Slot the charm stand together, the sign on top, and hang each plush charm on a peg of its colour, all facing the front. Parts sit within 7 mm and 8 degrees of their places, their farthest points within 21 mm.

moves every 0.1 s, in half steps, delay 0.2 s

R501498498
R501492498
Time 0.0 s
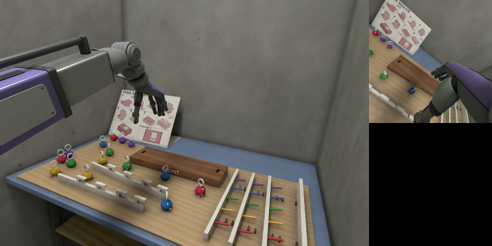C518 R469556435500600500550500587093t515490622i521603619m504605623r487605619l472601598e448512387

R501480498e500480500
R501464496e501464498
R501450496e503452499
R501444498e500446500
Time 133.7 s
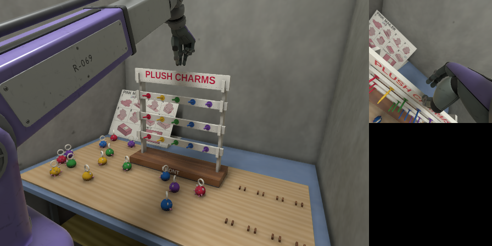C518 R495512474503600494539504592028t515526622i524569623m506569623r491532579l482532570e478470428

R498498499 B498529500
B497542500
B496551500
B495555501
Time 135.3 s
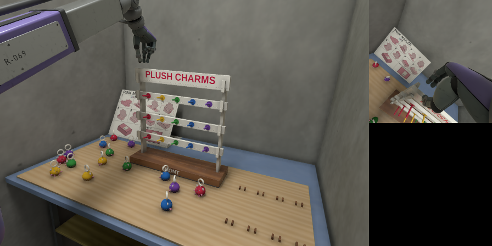C518 R456512492503600494539504592028t515526622i524569623m506569623r491532579l482532570e439470446

R527500478507500498500
R545502463511502498500
R562504452517502495500
R574504441521502495500
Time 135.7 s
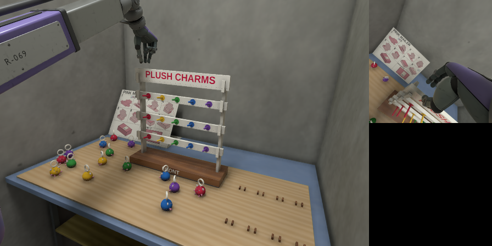C518 R460512490504600498539500592030t515525622i524570623m506570623r491532579l482532570e443472441

R579504439521502495500
R582506436522502493500
R580506437522502493500
R573506443521504495500
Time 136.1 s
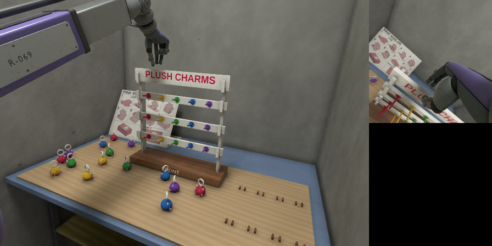C518 R473513480507599510540488591030t515525622i524570623m506570623r491532579l482532570e451476428

R561506454517502495500
R541512468512502496500
R522516480
R510512491
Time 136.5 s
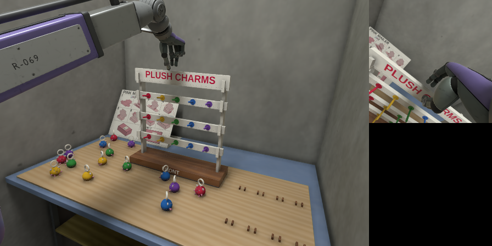C518 R488515469512596524540473587030t515525622i524570623m506570623r491532579l482532570e461483412

hold
hold
hold
hold
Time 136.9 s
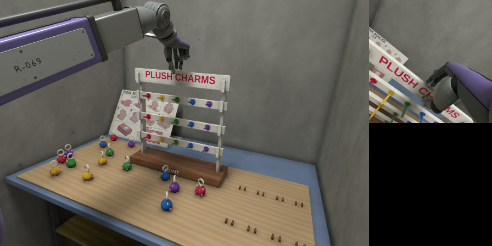C518 R492517467513595527541470586030t515525622i524570623m506570623r491532579l482532570e463486409

hold
hold
R498500499
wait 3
R503504497502500501500
R504510495
